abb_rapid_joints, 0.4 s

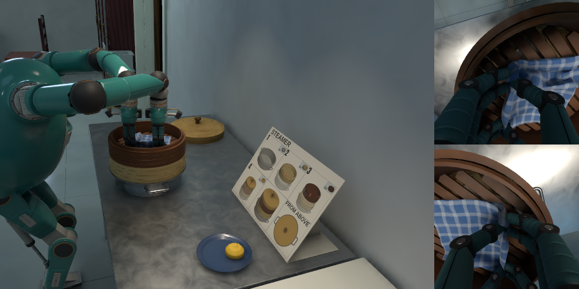R joints 115 91 -87 112 -74 82 -28, 458 -308 204, 2 5 -100, -30 -95 -6, 0, tips 0 -9 144, 12 6 145, -12 6 145. L joints 139 -10 -86 46 -65 88 155, 362 -274 201, 2 5 -100, 29 95 6, 0, tips 0 12 145, 12 -2 145, -12 -1 145. Torso joints 419. Base. Camera 196 -1496 764, 35 84 -42, 93 -36 6
T_ROB_R: MoveAbsJ [114.9,91.5,-86.6,112.4,-73.8,82.0,-27.6], vmax, fine, tool0;
T_ROB_R: g_MoveTo 0.0;
T_ROB_R: Set_thumb [0.0,-9.4,143.9];
T_ROB_R: Set_index [11.5,6.3,145.3];
T_ROB_R: Set_middle [-11.5,5.8,145.4];
T_ROB_L: MoveAbsJ [139.2,-9.8,-85.6,45.5,-64.9,88.0,155.3], vmax, fine, tool0;
T_ROB_L: g_MoveTo 0.0;
T_ROB_L: Set_thumb [0.0,11.8,144.6];
T_ROB_L: Set_index [11.5,-1.8,145.5];
T_ROB_L: Set_middle [-11.5,-1.0,145.2];
Set_torso [418.6];
Set_base [0.0,0.0,0.0];

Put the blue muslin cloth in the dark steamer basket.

T_ROB_R: MoveAbsJ [114.6,92.8,-86.0,112.5,-72.5,80.7,-28.9], vmax, fine, tool0;
T_ROB_R: Set_thumb [0.0,3.2,138.0];
T_ROB_R: Set_index [11.5,-2.9,141.0];
T_ROB_R: Set_middle [-11.5,-4.5,140.7];
T_ROB_L: MoveAbsJ [140.1,-11.6,-85.8,42.2,-64.7,90.1,154.1], vmax, fine, tool0;
T_ROB_L: Set_thumb [0.0,-3.1,138.0];
T_ROB_L: Set_index [11.5,8.4,140.3];
T_ROB_L: Set_middle [-11.5,8.1,140.8];
Set_base [0.0,0.1,0.0];
